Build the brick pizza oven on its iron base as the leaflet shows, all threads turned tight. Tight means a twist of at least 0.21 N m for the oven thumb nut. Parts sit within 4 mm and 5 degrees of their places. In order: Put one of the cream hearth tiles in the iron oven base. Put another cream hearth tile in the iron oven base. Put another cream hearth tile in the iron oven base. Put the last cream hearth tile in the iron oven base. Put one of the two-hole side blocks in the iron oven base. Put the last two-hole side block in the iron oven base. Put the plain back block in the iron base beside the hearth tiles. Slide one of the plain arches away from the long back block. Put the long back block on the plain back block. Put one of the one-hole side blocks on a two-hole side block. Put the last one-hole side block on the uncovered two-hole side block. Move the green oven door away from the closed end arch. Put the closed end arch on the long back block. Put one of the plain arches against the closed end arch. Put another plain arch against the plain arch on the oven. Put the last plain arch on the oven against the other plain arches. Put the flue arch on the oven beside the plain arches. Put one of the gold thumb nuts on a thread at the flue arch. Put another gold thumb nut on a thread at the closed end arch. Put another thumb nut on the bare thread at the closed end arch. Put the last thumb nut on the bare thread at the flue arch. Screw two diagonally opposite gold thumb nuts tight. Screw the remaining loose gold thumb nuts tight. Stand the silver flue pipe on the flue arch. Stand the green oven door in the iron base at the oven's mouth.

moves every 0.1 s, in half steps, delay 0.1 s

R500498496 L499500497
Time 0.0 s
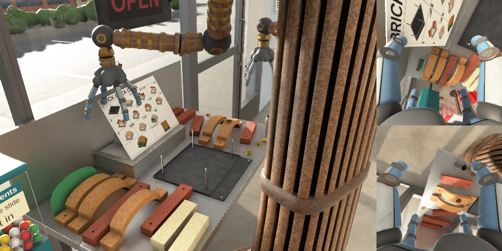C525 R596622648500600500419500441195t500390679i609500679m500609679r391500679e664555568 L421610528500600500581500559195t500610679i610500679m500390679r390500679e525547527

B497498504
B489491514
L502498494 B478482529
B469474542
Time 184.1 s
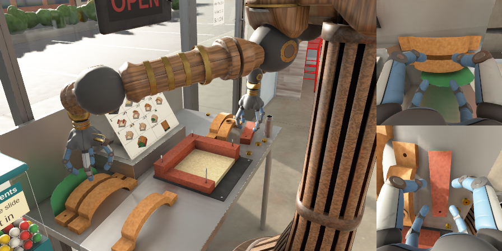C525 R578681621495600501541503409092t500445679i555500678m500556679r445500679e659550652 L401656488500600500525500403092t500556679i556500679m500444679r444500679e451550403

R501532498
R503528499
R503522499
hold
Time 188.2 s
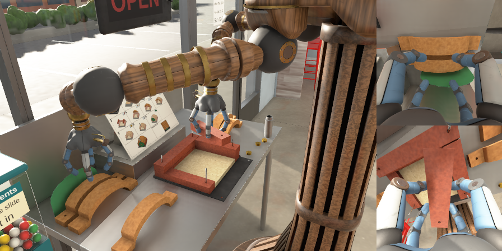C525 R516651547497600497600503493075t500453678i547501678m502547678r455498678e548545638 L400656488500600500525500403092t500556679i556500679m500444679r444500679e451550403

R449498411499468502500m490483494r520507492
R449500411497470501500e422506423
R447502410497474501500e429510422
R452506419498480504500e442518427
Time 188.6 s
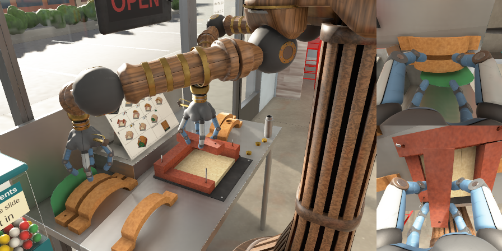C525 R505652529498600496599502514075t500453678i547501678m502547678r455498678e533546625 L400656488500600500525500403092t500556679i556500679m500444679r444500679e451550403

R462510431498488504500m489483494r520508492e455520437
R471512451499494502500e467514451
R483514469
R492512483
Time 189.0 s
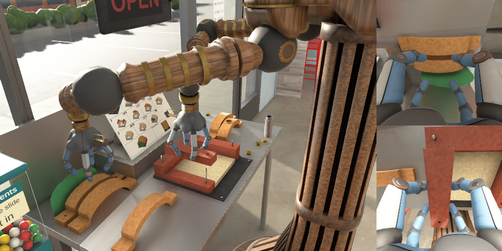C525 R495656512498600496597503525075t500453678i547501678m502547678r455498678e521551609 L400656488500600500525500403092t500556679i556500679m500444679r444500679e451549403

hold
R502494501499500502500m488483494
hold
R504494502
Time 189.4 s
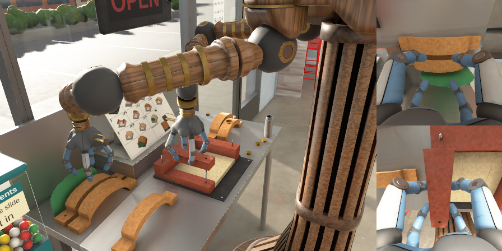C525 R494658510498600496597503525075t500453678i547501678m502547678r455498678e521552608 L400656488500600500525500403092t500556679i556500679m500444679r444500679e451549403

hold
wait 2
Rt501515494i480487492m487483494r520509492
R506494502
hold
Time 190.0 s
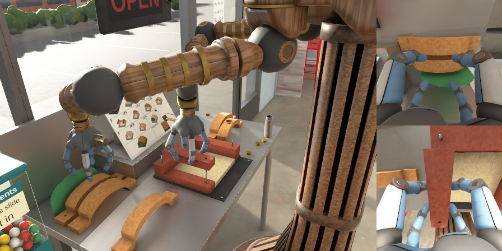C525 R494658511498600496597503525075t500453678i547501678m502547678r455498678e521552608 L400656488500600500525500403092t500556679i556500679m500444679r444500679e451549403

hold
hold
R503496499
R503500499
R504504500501500498500
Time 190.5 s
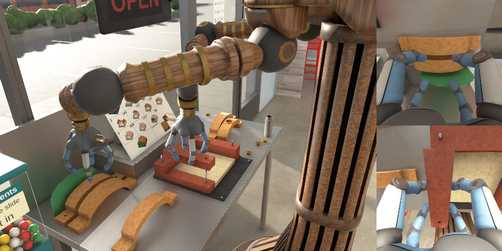C525 R494658511498600496597503525075t500453678i547501678m502547678r455498678e521552608 L400656488500600500525500403092t500556679i556500679m500444679r444500679e451549403

R504504500
R502504501m486483493
R502506501
R504506502
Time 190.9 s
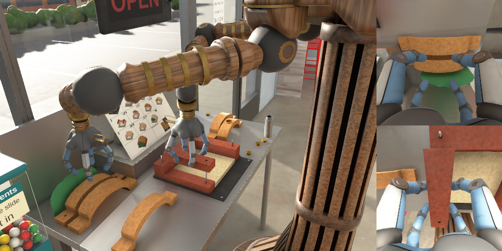C525 R494661510499600496597502525075t500453678i547501678m501547678r455498678e521554607 L400656488500600500525500403092t500556679i556500679m500444679r444500679e451549403

R504506502
hold
hold
hold
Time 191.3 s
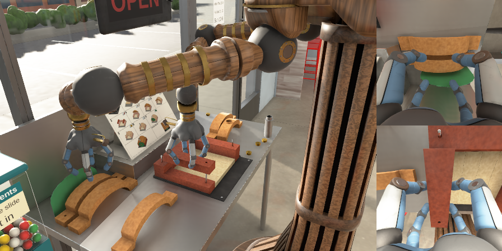C525 R494663511499600496597502525075t500453678i547501678m501547678r455498678e521555607 L400656488500600500525500403092t500556679i556500679m500444679r444500679e451549403

R507510499
R509528499t501515495r520510492
R507538499
R507542499e498526488
R509548499t501517493m486486496r518513494e497526486
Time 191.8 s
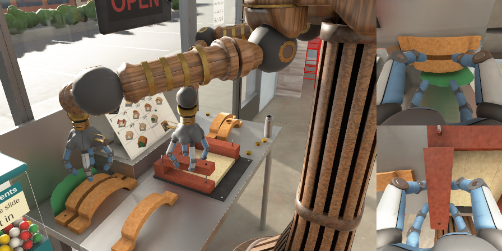C525 R494667510499600496597502525074t500451679i548499678m502545676r456497677e521559607 L400656488500600500525500403092t500556679i556500679m500444679r444500679e451549403

R506546501e499528487
R506544501t500515495i479501493m497483496r517505495e499528487
R508552501503500503500t500511497i484500496m498486497r513503497e499530487
R507550503t500502500i495498500m499495499r504501499
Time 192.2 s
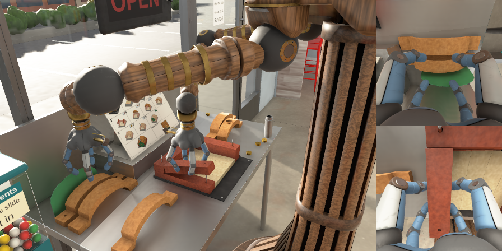C525 R494673510498600496597503526071t500454677i546504677m505545676r459494675e521562605 L401656488499600500525500403092t500556679i556500679m500444679r444500679e451550403

Rt500497501i503496501m497502500r497502501
Rt500495501i505492502m500507501r493500501
Rt500496501i505496501m500507501r493499501
Rt500496501i504497501m500505501r495500501
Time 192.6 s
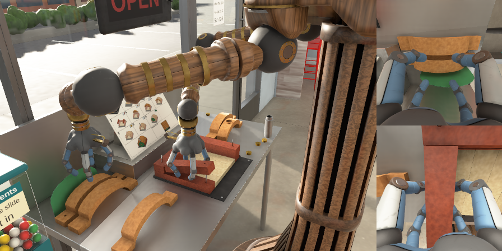C525 R495679511498600496597503526072t500452677i547503677m503543675r459495675e521565604 L400656488500600500525500403092t500556679i556500679m500444679r444500679e451550403

Rt500496500i504498500m500504500r495500500
hold
Rr498500500
hold
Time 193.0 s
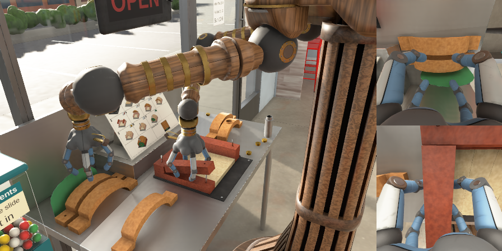C525 R495679511498600496597503525082t500447678i552500678m503549676r453495676e521565604 L400656488500600500525500403092t500556679i556500679m500444679r444500679e451549403

Ri502500500m499503501r496502501
Rt500499501i503500501m498504502r494503502
Rt500498501m498505503r493504503
Ri502501501m498504502
hold
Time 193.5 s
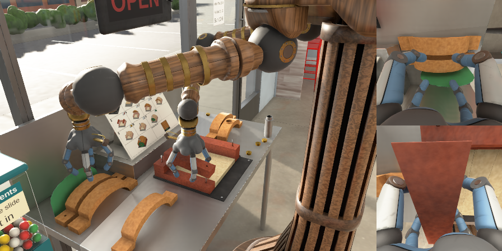C525 R495679511498600496597503525089t500445679i555499679m501554678r446499678e521565604 L400656488500600500525500403092t500556679i556500679m500444679r444500679e451549403

hold
hold
Rr499500500
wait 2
Ri497500500m500499500r502501500
Ri494500500m500496500r505501500
Rr505500500
Ri494500500m500496500r505500500
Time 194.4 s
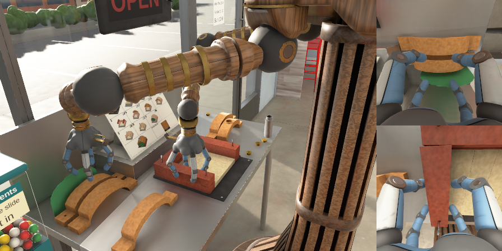C525 R495679511498600496597503526089t500444679i552500679m500553678r447500679e521564604 L400656488500600500525500403092t500556679i556500679m500444679r444500679e451549403

Ri494500500m500496500r500500499
Ri494500500m500496500r499500500
Ri494500500m500496500
Ri499500499m499500500r501500500
Rt500507499i491500497m500492498r510500498
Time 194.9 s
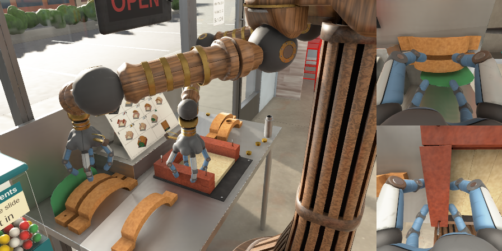C525 R495679511498600496597503525085t500444679i545500679m500548679r447500679e521565604 L400656488500600500525500403092t500556679i556500679m500444679r444500679e451549403

R503498499t500513496i483500493m500484494r520500494
Rt500518495i477499491m500477492r525500492
Rt500516495m498479492r522502492
R504496500i478497492m497481493r520503493
Rm496481493
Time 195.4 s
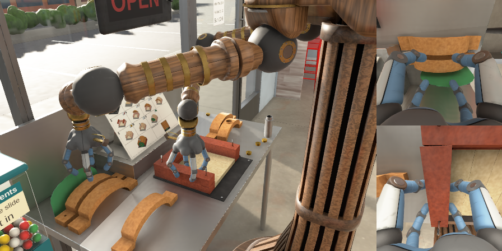C525 R495679511498600496597502526077t500448678i542502678m502544677r453498678e521565604 L400656488500600500525500403092t500556679i556500679m500444679r444500679e451549403

Rt500512497i483497494m497485495r516503495
R504496500t500504499i493499498m499494498r506501498
Rt500499500i501500500m500501500r499500500
Rt500499500i501500500
Rt500499500i502500500m500502500r499501500
R502498501t500498500i502499500m500502500r498501500
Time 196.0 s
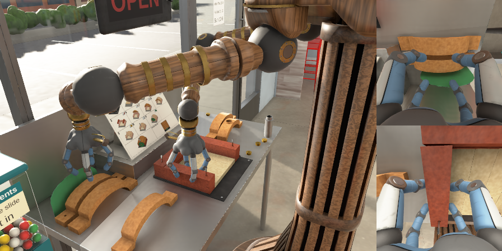C525 R495679510498600496597502525081t500445678i545502678m503546678r450497678e521565604 L400656488500600500525500403092t500556679i556500679m500444679r444500679e451549403

Rt500497500i503499500m499503500r497501500
Rr497501500
Rt500499500
Rt500501500i506499500m499505500r497501500
Rt500502500i508499500m499506501
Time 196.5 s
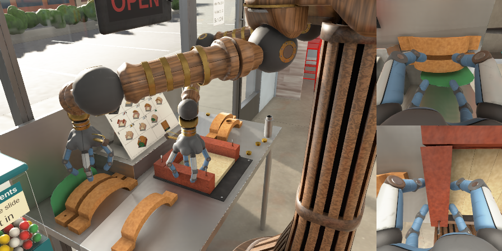C525 R495679510498600496597503525087t500443678i548502679m502549678r447498678e521565604 L400656488500600500525500403092t500556679i556500679m500444679r444500679e451549403

Rm499505501
Ri504499500m499503501r499501500
hold
hold
R504478500 L519494491501500503500t500498500i498500500m500501500r502500500
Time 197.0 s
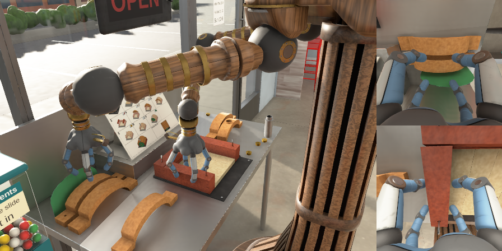C525 R495679510498600496597503525091t500444678i555500679m501555679r445500678e521565604 L400656488500600500525500403092t500556679i556500679m500444679r444500679e451549403

R504454500 L535496480503498508500
R502432501 L548518470509498515500e527504442
R503422503500502500500 L555540467511500520500e535520434
R508428512501514498500 L542548479509500515500e528534455
